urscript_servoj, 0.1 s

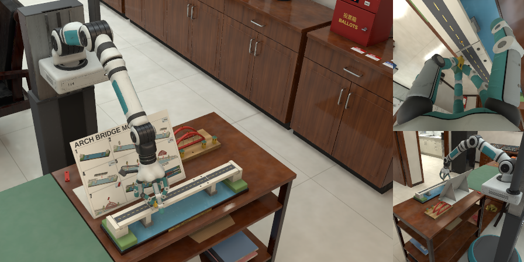R joints 3 58 69 1 33 -93, 806 -36 128, 32 -1 -95, 1 100 -1, 13, tips 0 -15 146, 89 -29 145, 8 11 146, -8 11 146, -89 -29 145. Torso joints 767. Base. Camera 1838 -692 1310, -64 51 -58, 59 80 5
servoj([0.0526, 1.0206, 1.2109, 0.0163, 0.5839, -1.6296])
rq_move(235)
set_thumb([0.000, -0.015, 0.146])
set_index([0.089, -0.029, 0.145])
set_middle([0.008, 0.011, 0.146])
set_ring([-0.008, 0.011, 0.146])
set_little([-0.089, -0.029, 0.145])
set_torso([0.767])
set_base([0.000, 0.000, 0.0000])

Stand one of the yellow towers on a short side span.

servoj([0.0525, 1.0337, 1.2058, 0.0165, 0.5759, -1.6297])
rq_move(255)
set_thumb([0.000, -0.005, 0.141])
set_middle([0.006, 0.002, 0.141])
set_ring([-0.006, 0.005, 0.142])
set_base([0.000, 0.000, -0.0001])
